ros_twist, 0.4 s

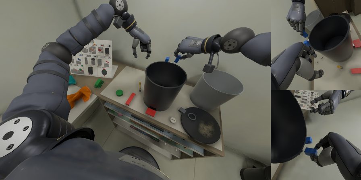R 631 -1 280, 58 14 -80, 5 98 21, 3, tips 16 35 124, 16 61 125, 7 45 63, -10 43 56, -22 42 51. L 549 189 281, 0 1 -100, -30 95 1, 28, tips 15 -17 125, 15 -77 125, 7 -43 74, -10 -40 66, -21 -39 59. Base. Camera 121 32 546, 58 26 -78, 41 -91 0

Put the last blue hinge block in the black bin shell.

right_twist: {linear: {x: 0.001, y: 0.003, z: -0.013}, angular: {x: -0.01, y: 0.02, z: 0.00}}
right_gripper: {position: 0.000}
right_thumb: {thumb_x: 0.000, thumb_y: 0.000, thumb_z: 0.000}
right_index: {index_x: 0.000, index_y: 0.000, index_z: 0.000}
right_middle: {middle_x: 0.000, middle_y: 0.000, middle_z: 0.000}
right_ring: {ring_x: 0.000, ring_y: 0.000, ring_z: 0.000}
right_little: {little_x: 0.000, little_y: 0.000, little_z: 0.000}
left_twist: {linear: {x: 0.000, y: 0.000, z: 0.000}, angular: {x: 0.00, y: 0.00, z: 0.00}}
left_gripper: {position: 0.028}
left_thumb: {thumb_x: 0.000, thumb_y: 0.000, thumb_z: 0.000}
left_index: {index_x: 0.000, index_y: 0.000, index_z: 0.000}
left_middle: {middle_x: 0.000, middle_y: 0.000, middle_z: 0.000}
left_ring: {ring_x: 0.000, ring_y: 0.000, ring_z: 0.000}
left_little: {little_x: 0.000, little_y: 0.000, little_z: 0.000}
cmd_vel: {linear: {x: 0.000, y: 0.000}, angular: {z: 0.000}}
